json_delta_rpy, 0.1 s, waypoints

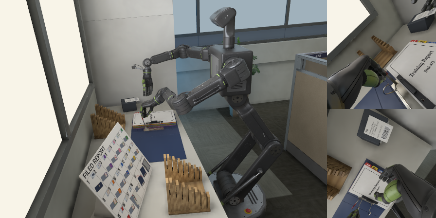R 535 -365 186, 12 79 -59, 0 -60 -80, 42, tips 15 18 124, 21 75 125, 4 75 125, -12 76 121, -28 77 110. L 529 -117 110, 25 -8 -96, -91 32 -26, 0, tips 15 -42 124, 22 -52 126, 4 -50 125, -12 -51 122, -28 -53 109. Base. Camera 460 1416 775, -3 -92 -38, -100 6 -7

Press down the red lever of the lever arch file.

{"right": {"position": {"x": 0.8, "y": -0.1, "z": -0.5}, "thumb": {"thumb_x": 0.1, "thumb_y": -0.1, "thumb_z": -0.2}, "middle": {"middle_x": 0.1, "middle_y": -0.6, "middle_z": 0.0}, "ring": {"ring_x": 0.0, "ring_y": 0.1, "ring_z": 0.0}, "little": {"little_x": 0.0, "little_y": -0.5, "little_z": 0.0}}, "left": {"position": {"x": 20.0, "y": -1.2, "z": -20.0}, "rotation": {"roll": 0.2, "pitch": -0.5, "yaw": -0.5}, "thumb": {"thumb_x": -0.2, "thumb_y": -2.3, "thumb_z": -0.8}, "index": {"index_x": -0.9, "index_y": 3.4, "index_z": -1.1}, "middle": {"middle_x": 0.3, "middle_y": 0.3, "middle_z": -0.6}, "little": {"little_x": 0.2, "little_y": -0.2, "little_z": 0.0}}, "base": {"forward": -0.1, "left": 0.2, "turn_left": 0.0}}
